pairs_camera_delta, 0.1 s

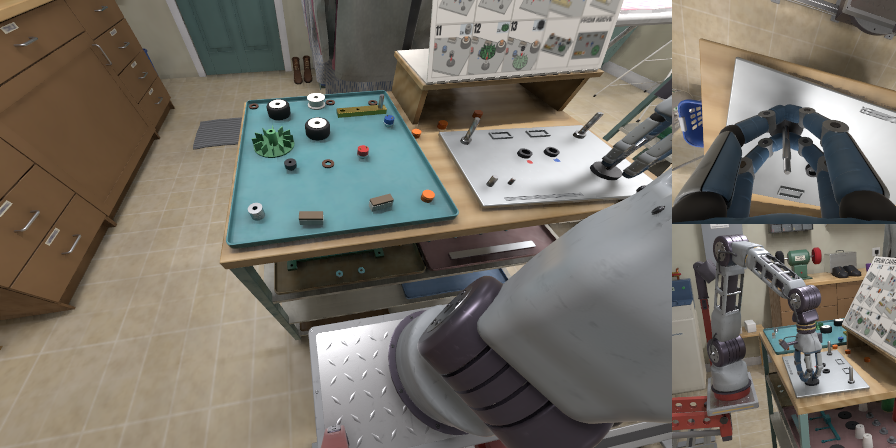R 542 -113 421, 0 58 81, -91 33 -24, 0, tips 18 -3 145, 18 6 146, -18 6 146, -18 -3 145. Base. Camera 317, 0 -58 -82

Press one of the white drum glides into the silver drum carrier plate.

position x=+2 y=+2 z=-3 rotation rx=-0.2 ry=+0.1 rz=+0.0 thumb thumb_x=+0 thumb_y=+6 thumb_z=-6 index index_x=+0 index_y=-16 index_z=-11 middle middle_x=+0 middle_y=-16 middle_z=-11 ring ring_x=+0 ring_y=+13 ring_z=-9 | base forward=+0 left=+0 turn_left=+0.0
